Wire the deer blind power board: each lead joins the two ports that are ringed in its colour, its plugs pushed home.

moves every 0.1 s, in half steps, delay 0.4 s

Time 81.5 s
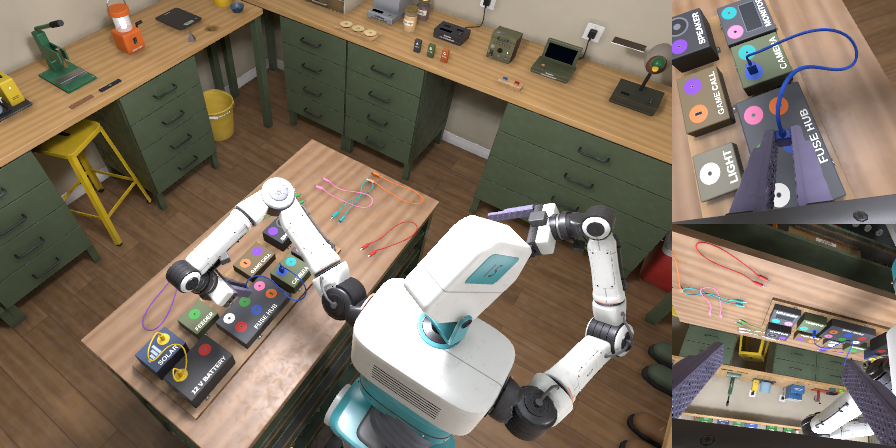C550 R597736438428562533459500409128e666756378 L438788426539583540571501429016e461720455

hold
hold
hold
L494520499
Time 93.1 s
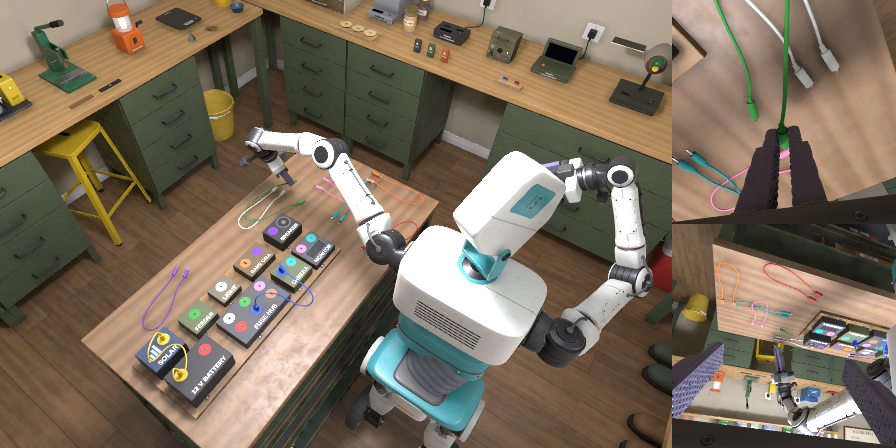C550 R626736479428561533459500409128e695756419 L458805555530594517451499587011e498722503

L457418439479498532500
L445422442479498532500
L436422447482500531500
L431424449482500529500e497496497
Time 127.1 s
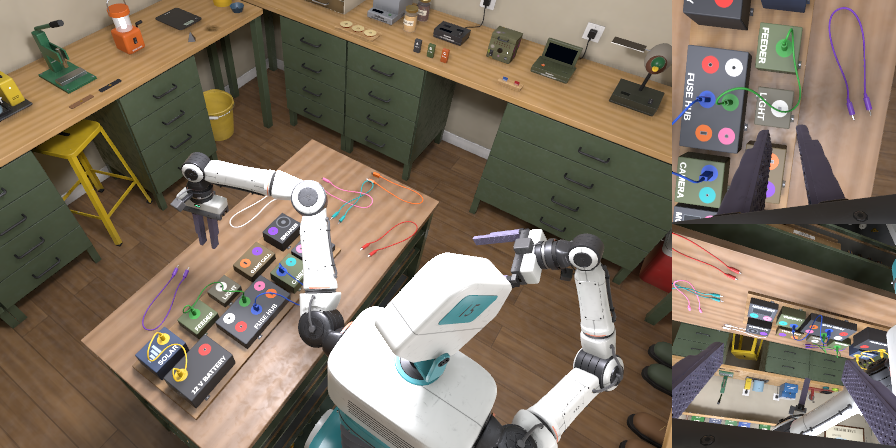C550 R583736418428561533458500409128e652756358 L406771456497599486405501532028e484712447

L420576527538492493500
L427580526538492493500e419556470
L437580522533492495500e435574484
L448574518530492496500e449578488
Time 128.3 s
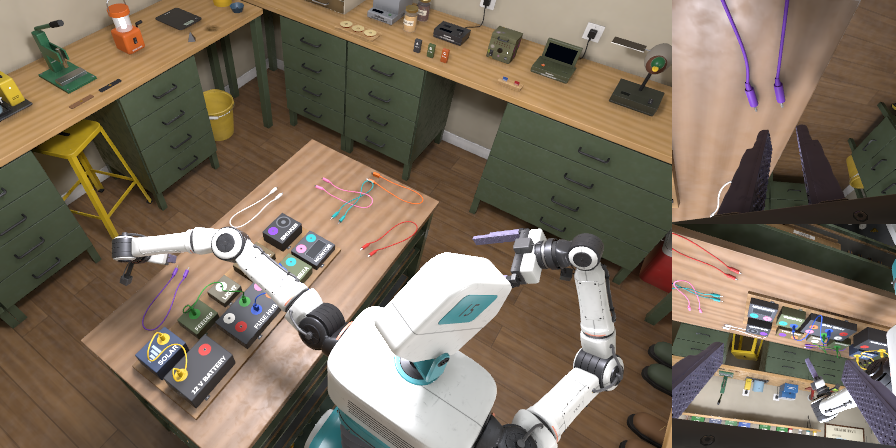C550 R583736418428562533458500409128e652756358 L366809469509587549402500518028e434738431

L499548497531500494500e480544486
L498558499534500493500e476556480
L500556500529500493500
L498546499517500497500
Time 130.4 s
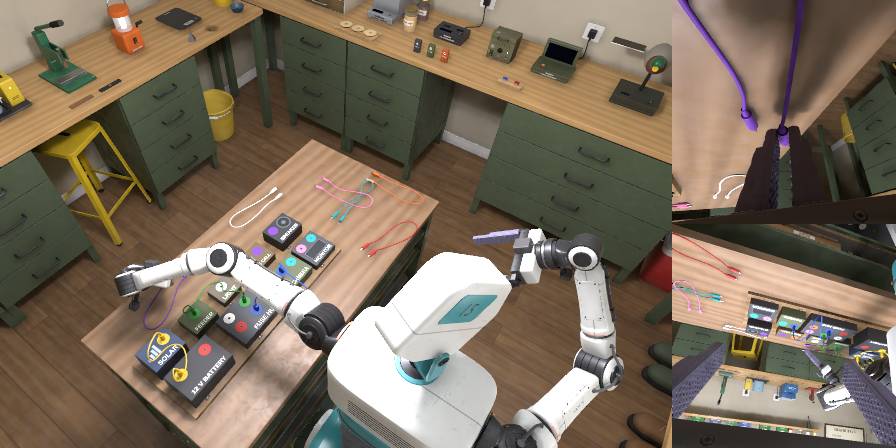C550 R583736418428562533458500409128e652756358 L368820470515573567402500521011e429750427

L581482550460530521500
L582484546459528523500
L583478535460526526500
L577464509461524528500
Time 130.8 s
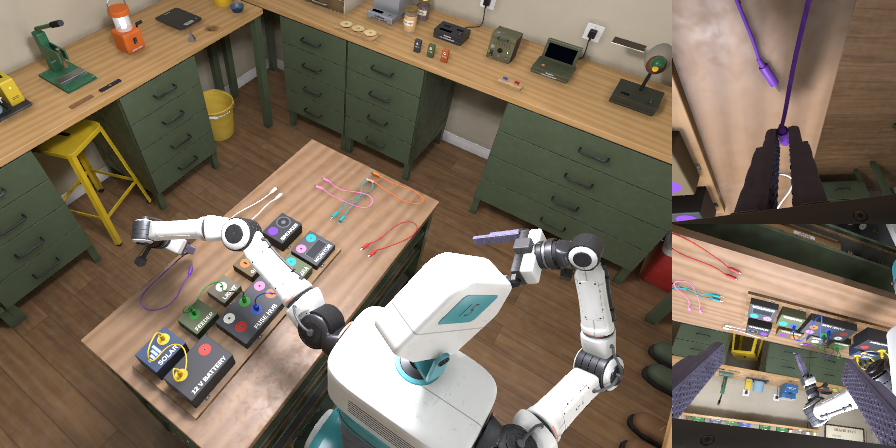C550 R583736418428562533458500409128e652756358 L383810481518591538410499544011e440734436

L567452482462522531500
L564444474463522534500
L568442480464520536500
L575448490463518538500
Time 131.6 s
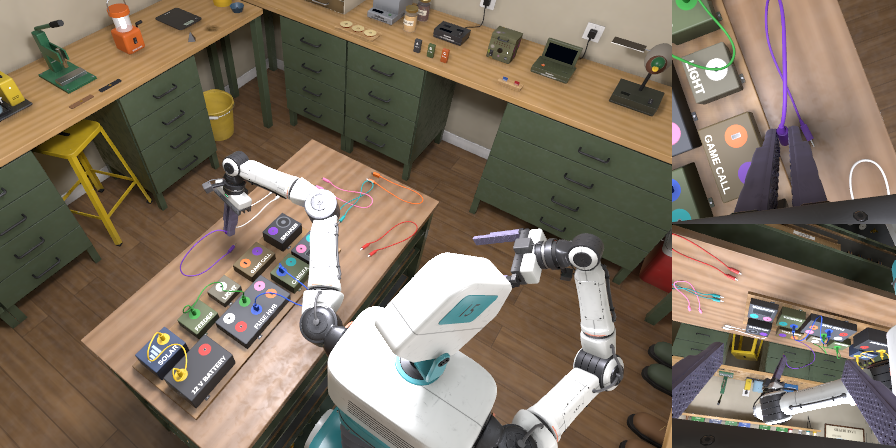C550 R583736418428562533458500409128e652756358 L416793485475595479433499575011e491731456

L527532499484506521500
L512520499
hold
L500500500500500500500
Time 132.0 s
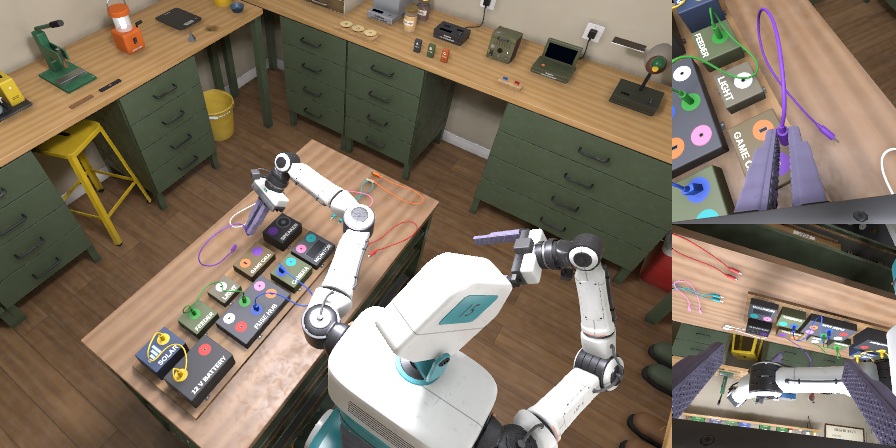C550 R583736418428562533458500409128e652756358 L431794485448577463442500582011e516745455

hold
hold
hold
hold
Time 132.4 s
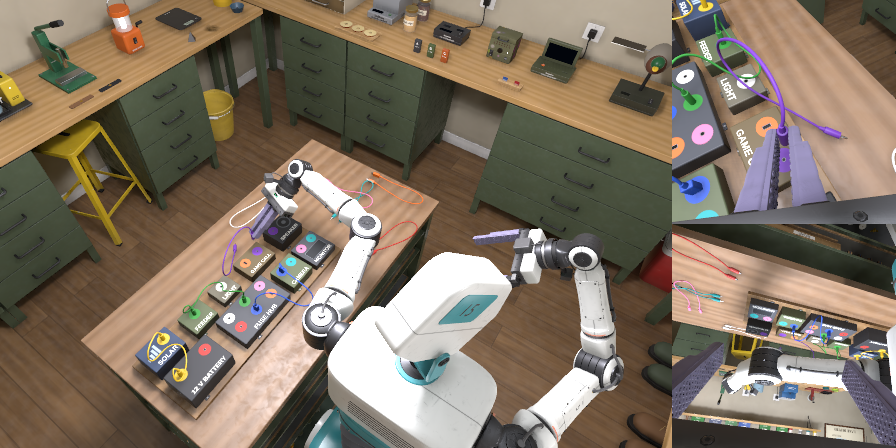C550 R583736418428562533458500409128e652756358 L434797485442571460443500582011e521753454

hold
hold
L502518496
L505536494
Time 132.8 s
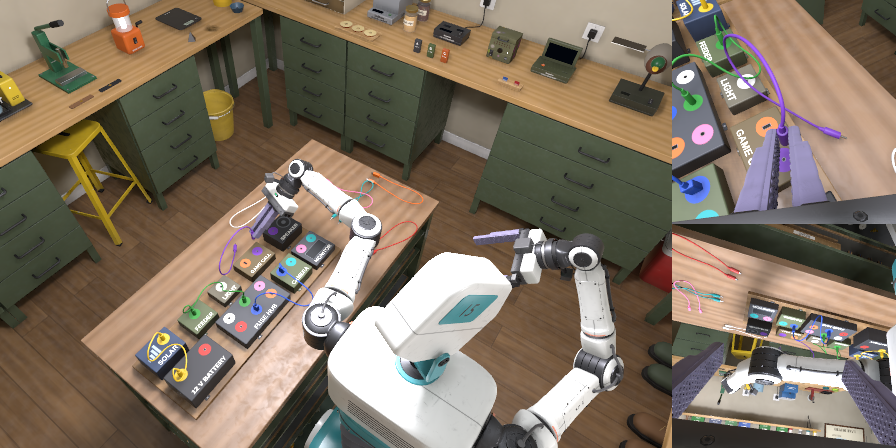C550 R583736418428561533458500409128e652756358 L434797485442571460444500583011e521753454

L507542494499500502500
L507538494
L503530497
L501522498
L500518500
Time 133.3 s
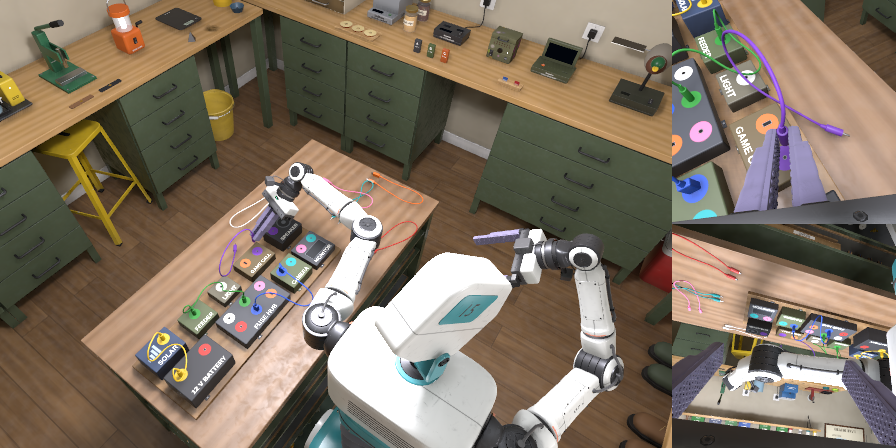C550 R583736418428562533458500409128e652756358 L434801484442571460444500583011e522755454

L500516500
L500514500
L500514500
L500518500
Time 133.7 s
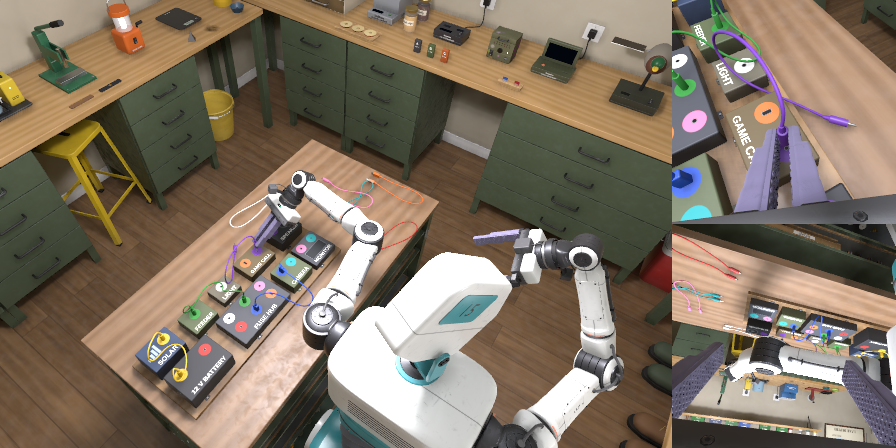C550 R583736418428562533458500409128e652756358 L435808483441570460444500583011e523759453

L500520500e500502500
L499522502
L499526502
L499530502
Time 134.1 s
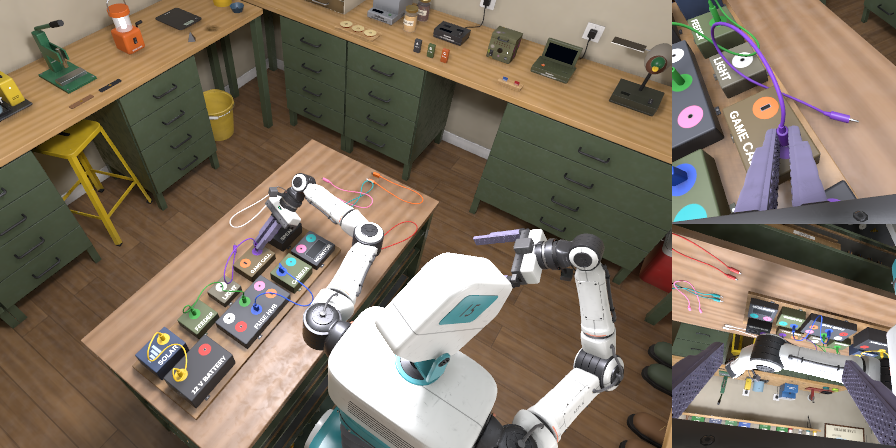C550 R583736418428561533458500409128e652756358 L435811483441570460443500582011e523761453

L501530503
L501536503
L501542503
hold
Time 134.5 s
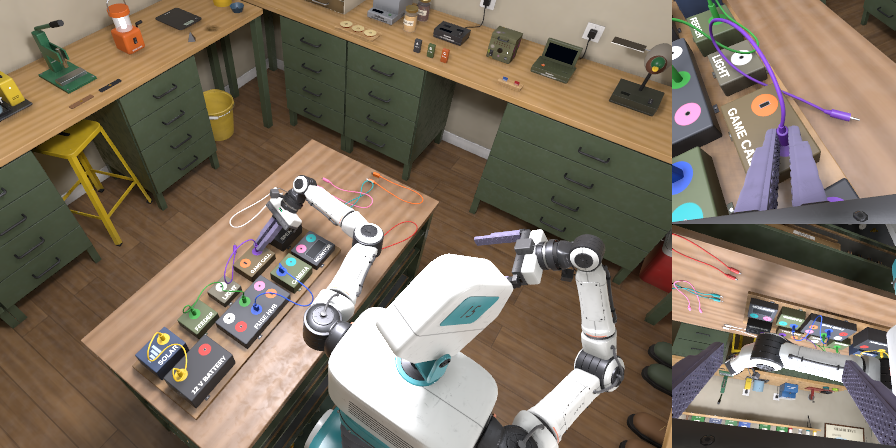C550 R583736418428561533458500409128e652756358 L435813483440569459443499582011e523762453

L503538503
hold
hold
L501516503502500495500
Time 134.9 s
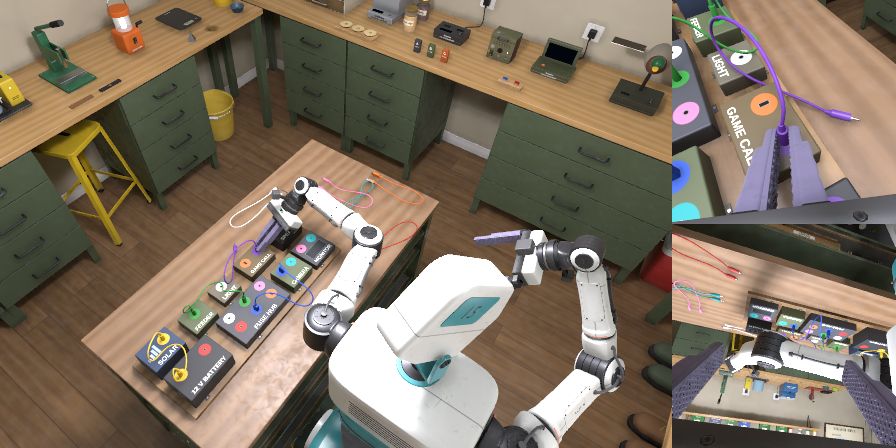C550 R583736418428561533458500409128e652756358 L435814483439567459443499582012e523764453

L501500503500500500517
L499496502
hold
hold
hold
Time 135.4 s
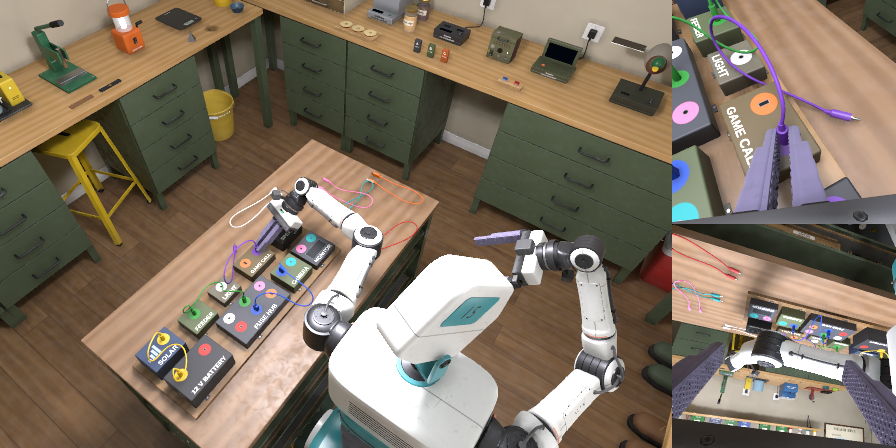C550 R583736418428561533458500409128e652756358 L435814483438567458443499582011e523764453

hold
L504498502
L514482508
L525464518499500497500
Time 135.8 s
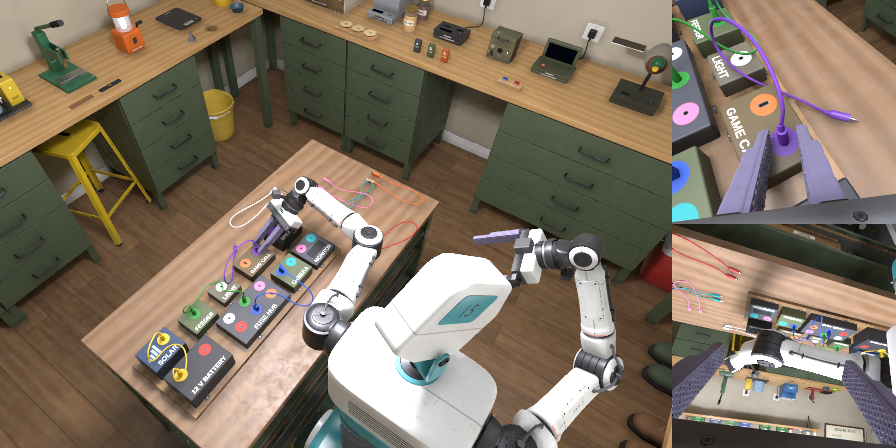C550 R583736418428561533458500409128e652756358 L435813483438567458443499582028e523764453

L530442525503494493500
L529424528508486488500
L516420523518476480500
L502426516527466470500
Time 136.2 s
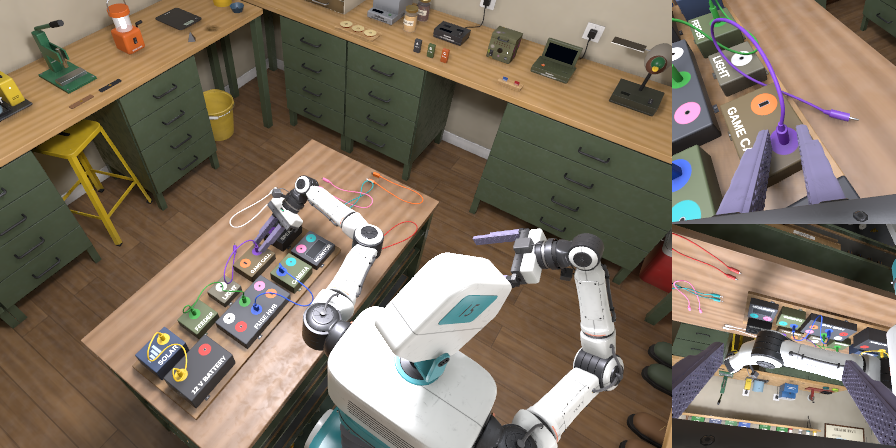C550 R583736418428562533458500409128e652756358 L436812484438567459443499582028e523763452

L485432509530462468500
L473436506533464471500
L463444505536464474500
L450452504537464477500e421428486
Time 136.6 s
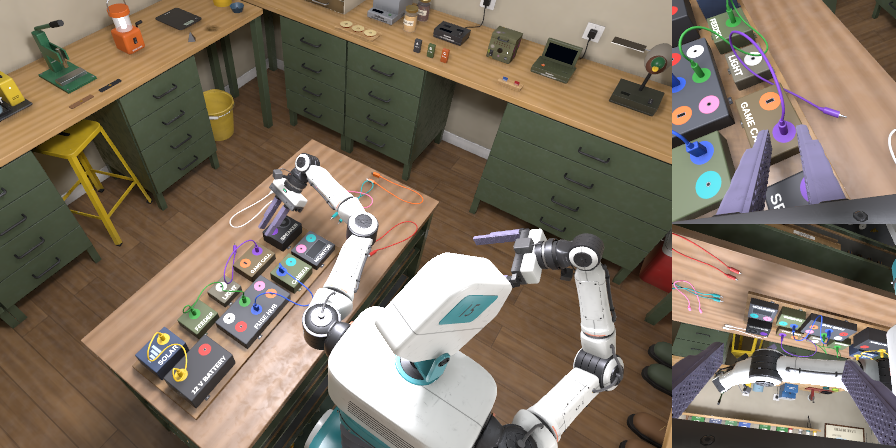C550 R583736418428561533458500409128e652756358 L442796490450575458435499576028e517750455

L438472505539464478500
L431494506541464481500
L436518506542464486500
L445538506542464490500
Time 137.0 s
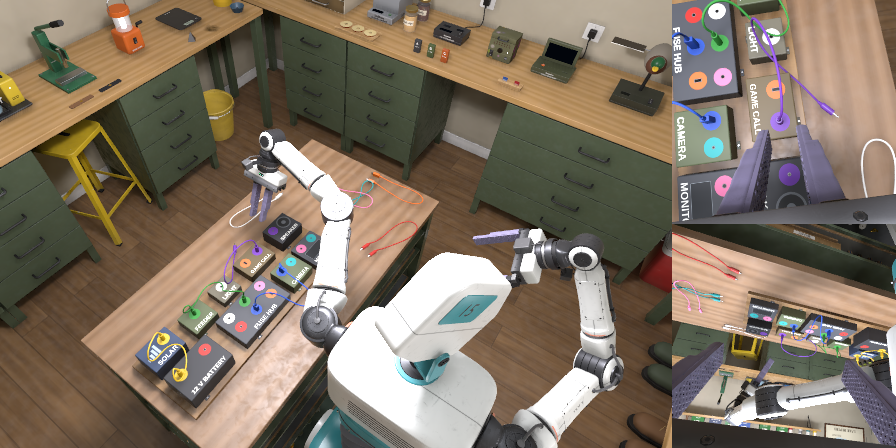C550 R583736418428561533458500409128e652756358 L437782492480593470416499554028e499732456

L456554504543464493500
L467564505542464495500
L479568504543464497500
L486570502543464502500
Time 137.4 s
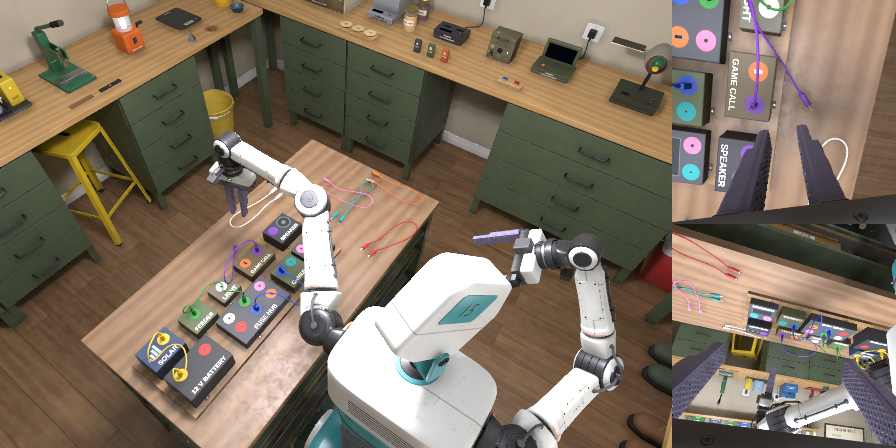C550 R583736418428561533458500409128e652756358 L423780493499600497404500528028e485721452

L491564500540466505500
L494558499533470504500
L496548498526476505500
L496536498520482505500
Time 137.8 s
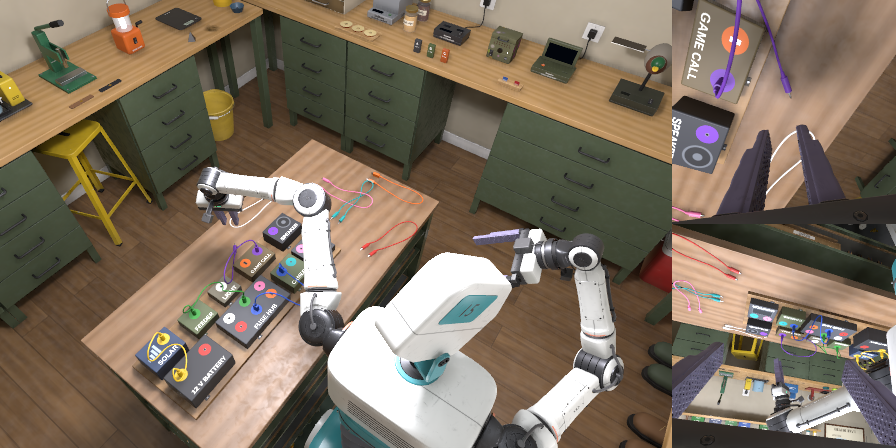C550 R583736418428562533458500409128e652756358 L415793494501595530400500500028e486719451

L498518499510490502500
hold
L500500500
hold
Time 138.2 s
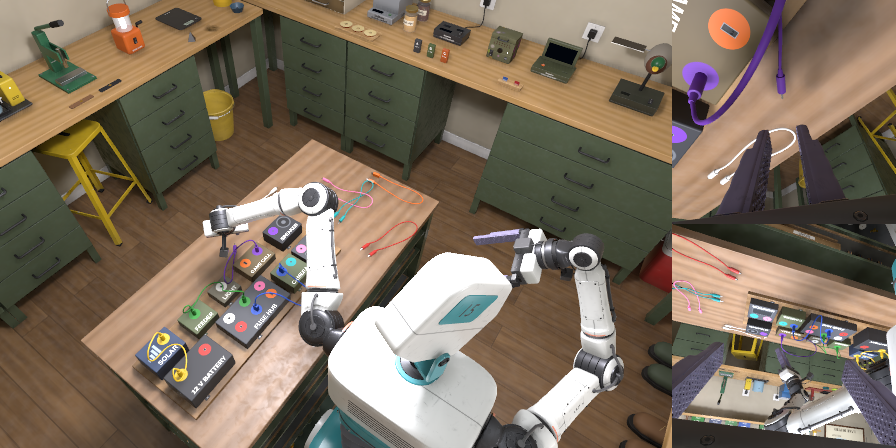C550 R583736418428562533458500409128e652756358 L413806494488584553403500477028e489717451

L500504500502502501500
L498524499507512503500
L497548497514520504500
L499558497521518503500
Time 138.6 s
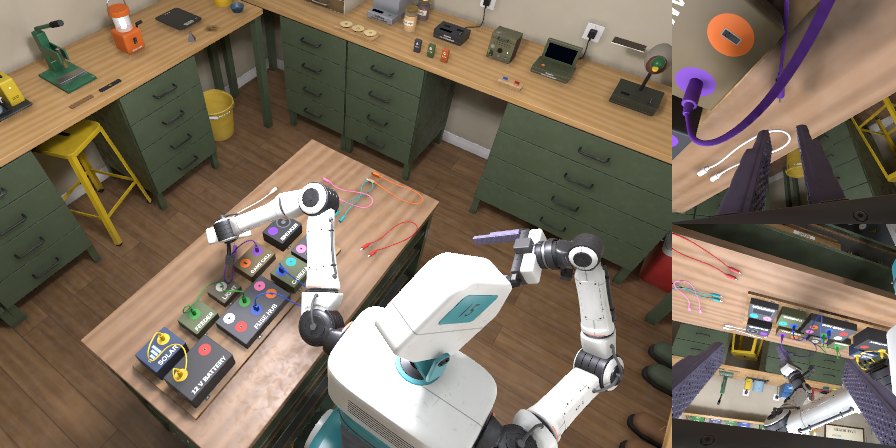C550 R583736418428562533458500409128e652756358 L413809494484581556404500473028e489718451

L500556500523512504500
L500546500
L500536500504502502500
L500528500
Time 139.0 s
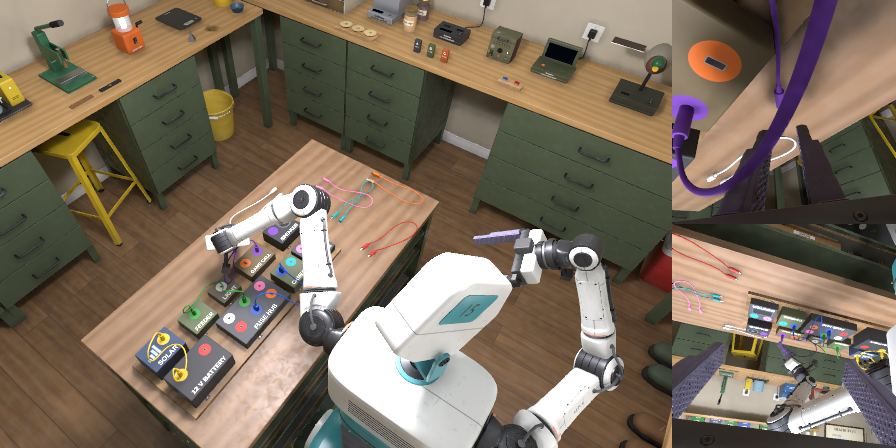C550 R583736418428561533458500409128e652756358 L413816493489576564402500483028e484720452

L501520498
hold
L500502500
L500502500500500500472
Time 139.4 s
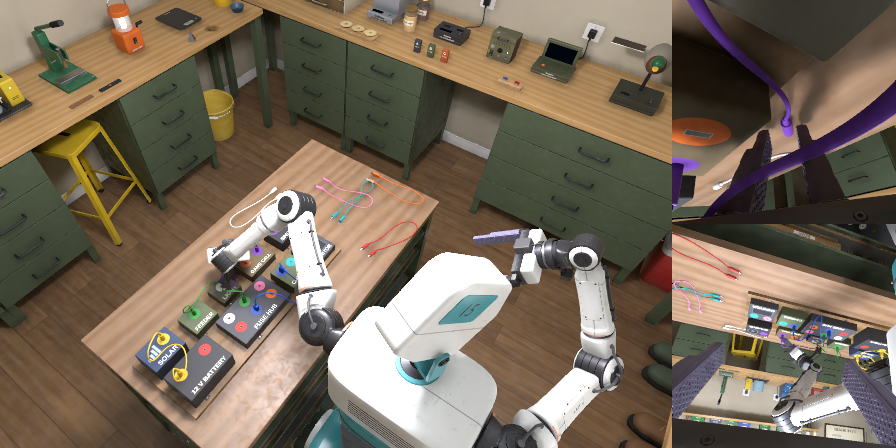C550 R583736418428561533458500409128e652756358 L413826493490570570401499487028e474726452

hold
hold
hold
hold
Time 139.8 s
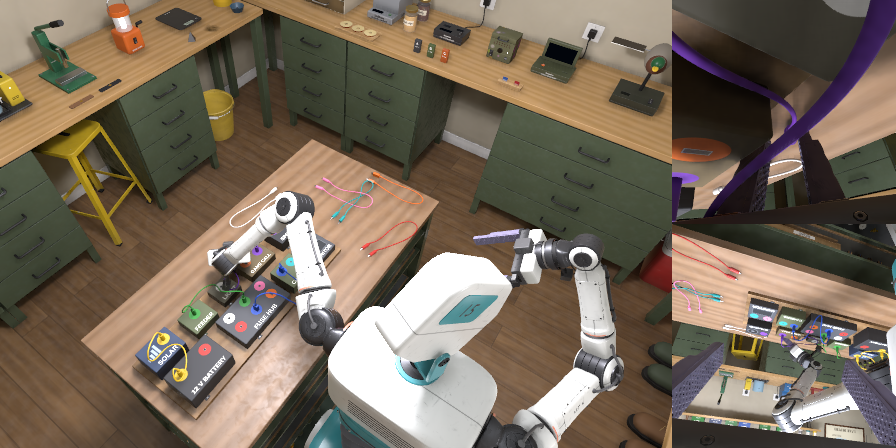C550 R583736418428561533458500409128e652756358 L413827493490570570401499487028e473727453

hold
hold
hold
L504474502
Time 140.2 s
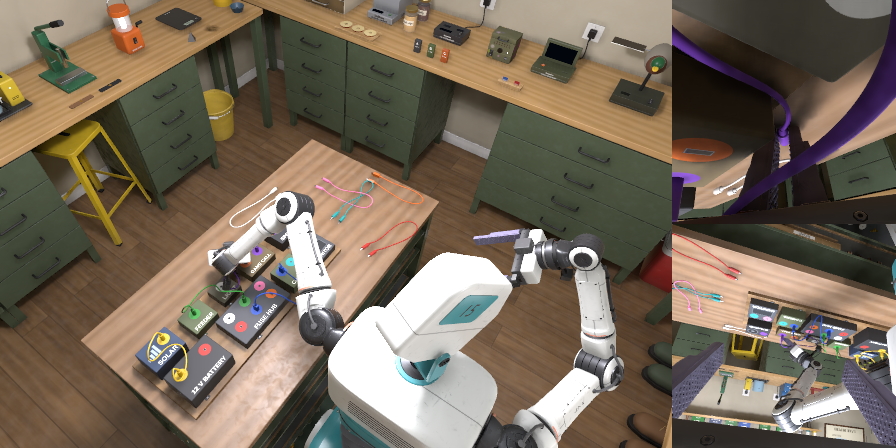C550 R583736418428561533458500409128e652756358 L413827493490570570401500487011e473727453

L509446504496504500500
L515428507481518498500
L513420506466530498500
L507418503461536500500
L506420501459536503500
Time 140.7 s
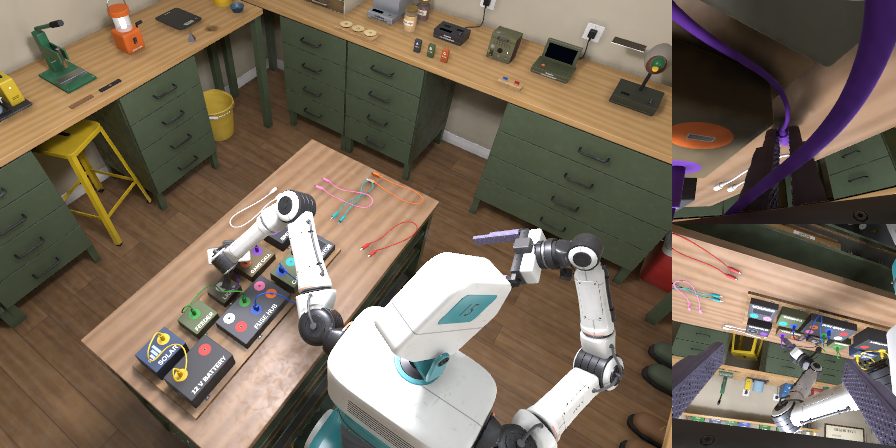C550 R583736418428562533458500409128e652756358 L413823493490571570401499487011e474726452

L504420500457536507500
L504420500458536510500
L508420501460536510500
L515422505461536513500
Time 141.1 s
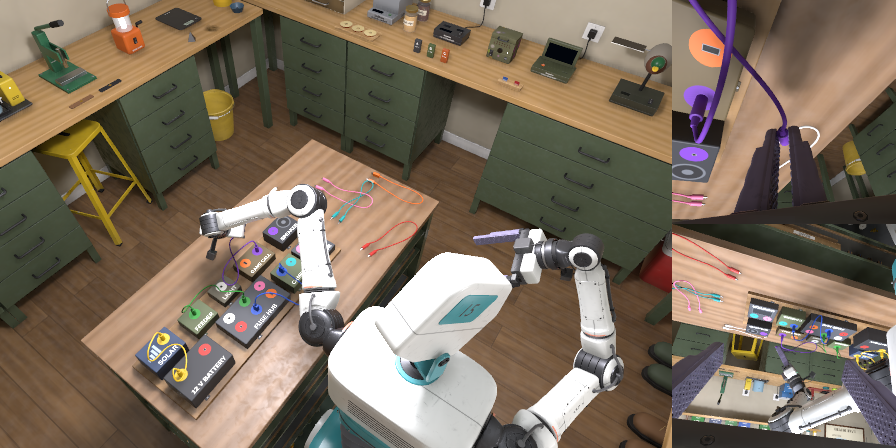C550 R583736418428561533458500409128e652756358 L416806494505586551401499510011e482720451

L527428508464536517500
L540434514465536519500
L555446518466536522500
L564462523467536525500
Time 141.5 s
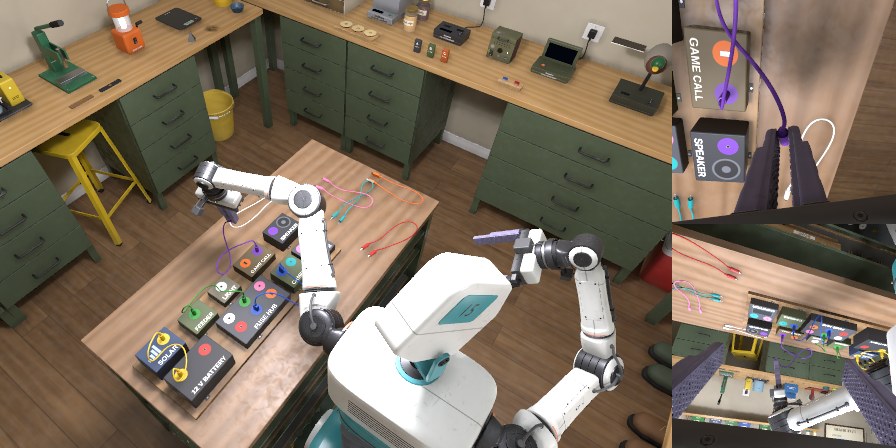C550 R583736418428561533458500409128e652756358 L417787495507598518407500537011e482721452

L572488526469536525500
L571514523472536529500
L559542520473536530500
L546562514475536530500
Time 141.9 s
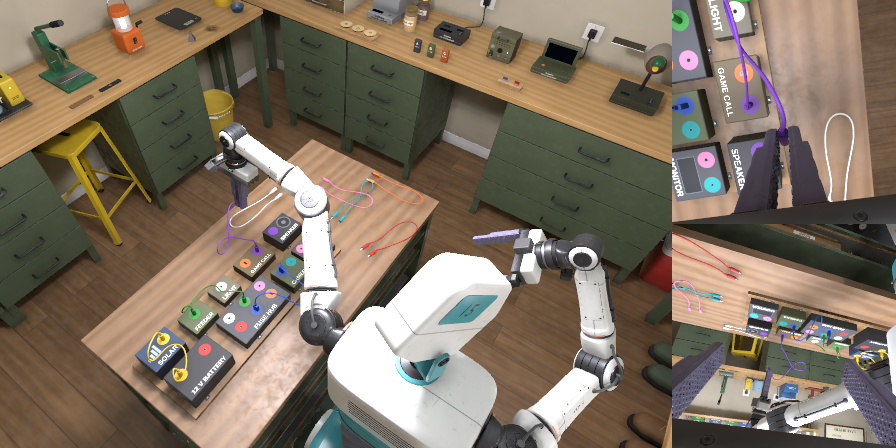C550 R583736418428562533458500409128e652756358 L428774498492599491421499562011e485723453

L529568509478532529500
L519564506483528528500
L511552505489524524500
L508538501492518518500
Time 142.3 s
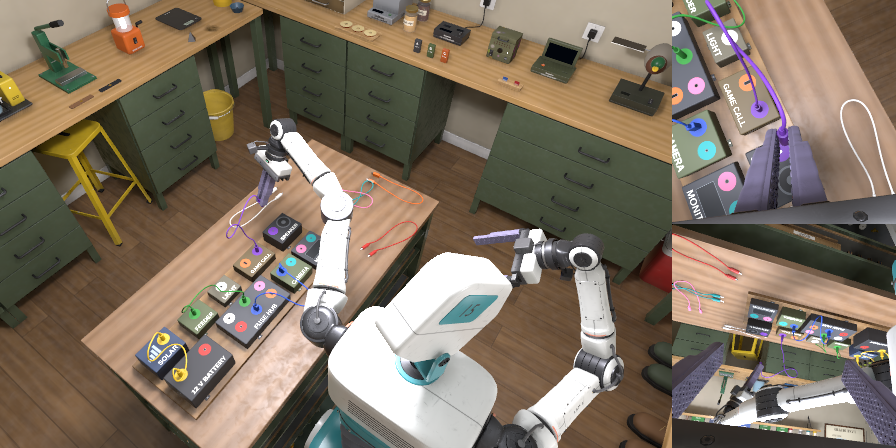C550 R583736418428562533458500409128e652756358 L442779502465590475442500581011e501732456

L504520500496510509500
hold
hold
hold
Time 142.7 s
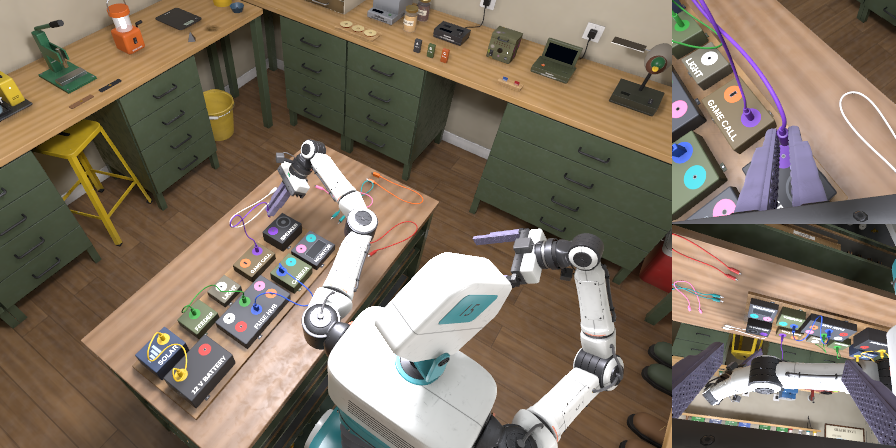C550 R583736418428562533458500409128e652756358 L446792504443578475460500592011e518748455

hold
L503518497499500502500
L505536494
L505542494
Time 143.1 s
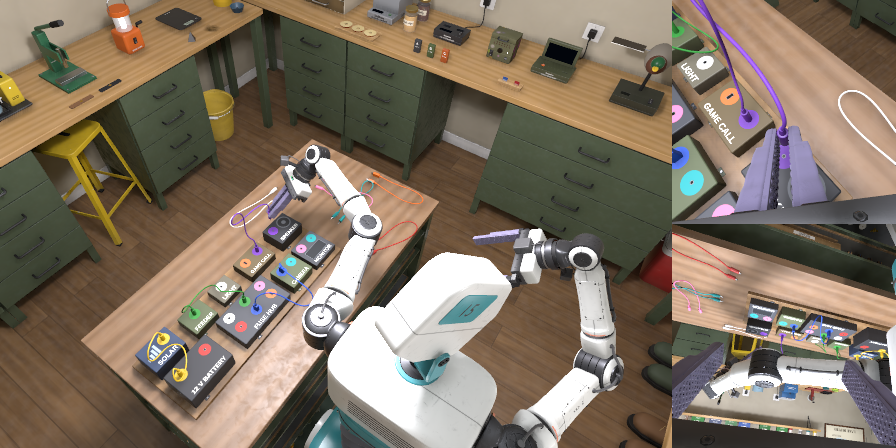C550 R583736418428562533458500409128e652756358 L446793504440576476462500593011e521752454

L504540495
L502532496
L501522498
L500518500
L500516500
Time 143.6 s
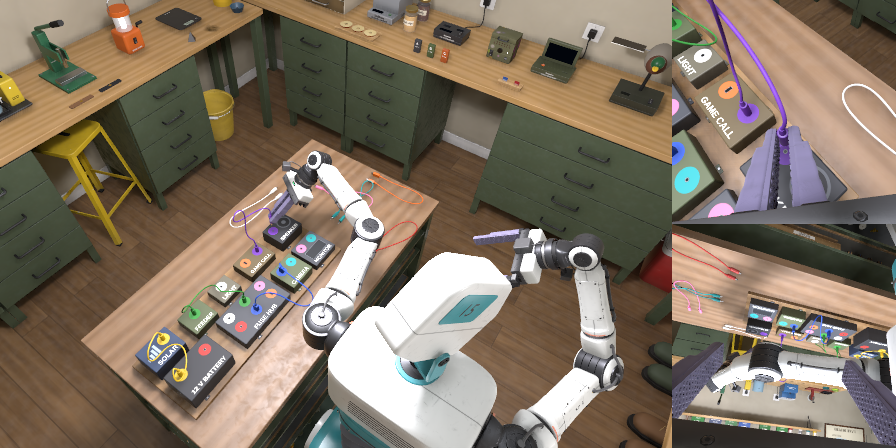C550 R583736418428562533458500409128e652756358 L447800503439576475462500593011e523755453

L500514500
L500514500
L500516500
L500520500
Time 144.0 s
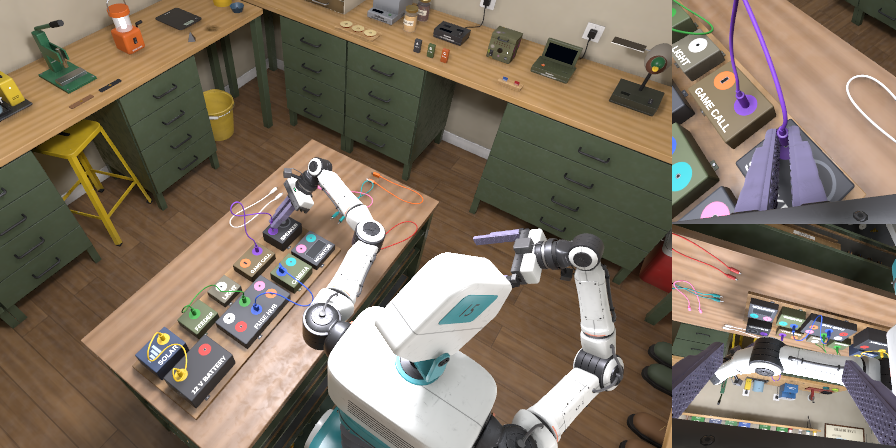C550 R583736418428562533458500409128e652756358 L447806502439576475462500593011e524759453

L502520501
L502526501
L502530501499500497500
L504530502
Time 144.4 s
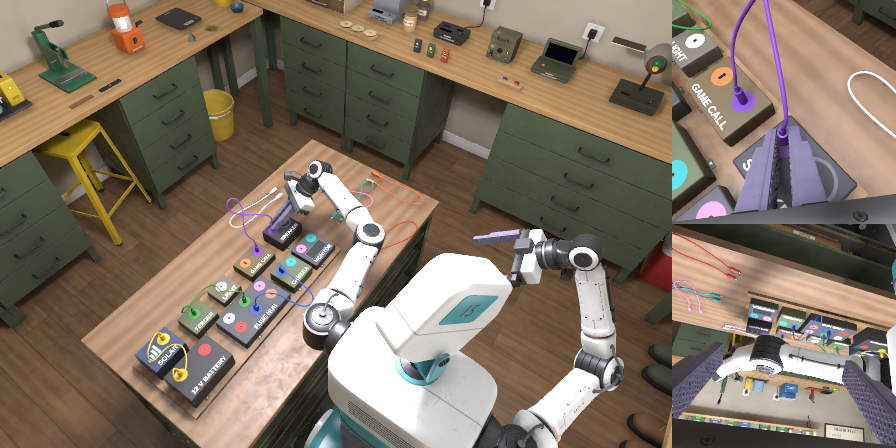C550 R583736418428561533458500409128e652756358 L447808502439575475462500593011e524760453

L504536502
L504542502
hold
hold
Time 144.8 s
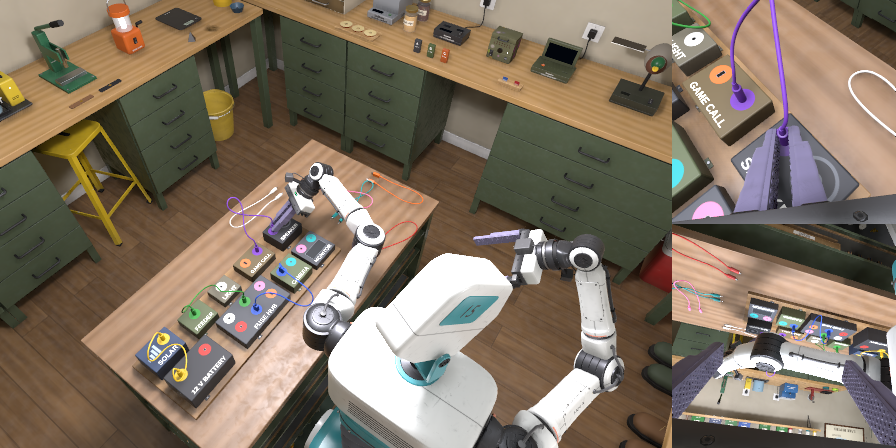C550 R583736418428561533458500409128e652756358 L447809502438574475462499593011e523762453

L505540502
hold
L505538502
L504520502500500496500
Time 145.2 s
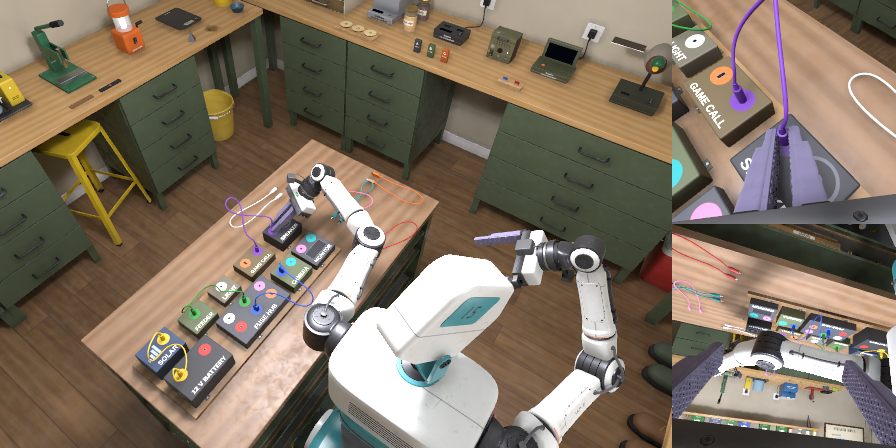C550 R583736417428561533458500409128e652756358 L447810502436573475462498593011e523763452

L502502501500498500517
L500498500
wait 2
L504494502
L516472507498500499500
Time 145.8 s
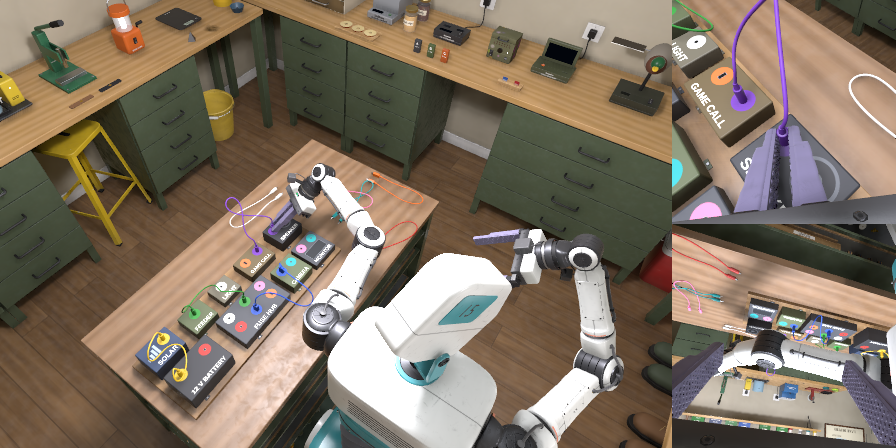C550 R583736418428562533458500409128e652756358 L447810502436572474461499592012e524763452

L533448510499500497500
L538428508504496486500
L533418504510490474500
L521418496517480462500
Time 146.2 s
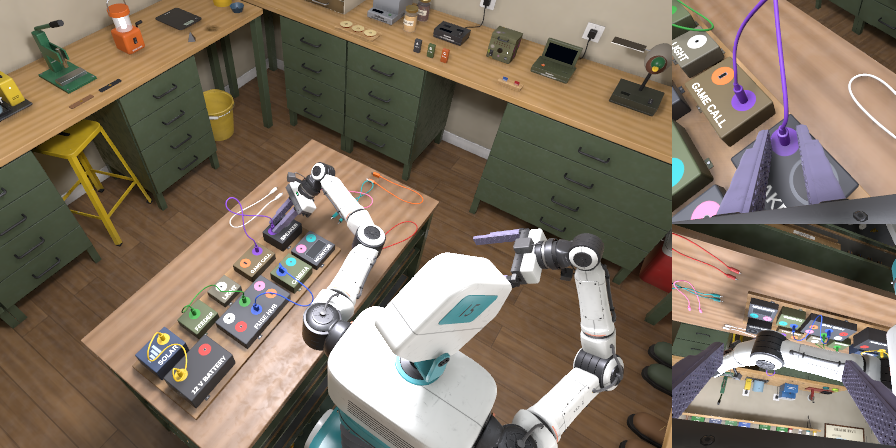C550 R583736418428562533458500409128e652756358 L448808502436573474461499592028e524763452

L513424491524472456500
L505428485526466457500
L500428480526462461500
L495432476526456468500e464422484
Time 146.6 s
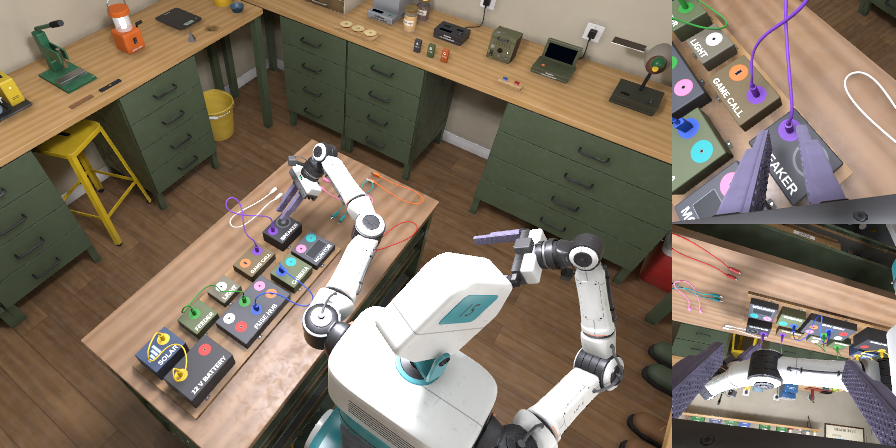C550 R583736418428561533458500409128e652756358 L455792504449582475456500590028e523750453

L493436471525452474500
L490440465525450478500
L488448459525448483500e503436464
L487464452523446488500e517444462
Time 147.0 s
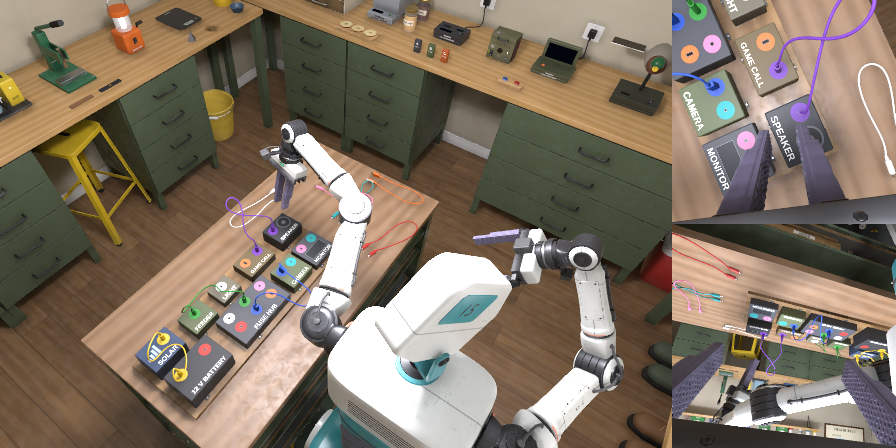C550 R583736418428561533458500409128e652756358 L456775500483597485433500575028e513730453

L485478447521444492500
L483496446520442496500
L485510447516442498500
L486518450513440499500
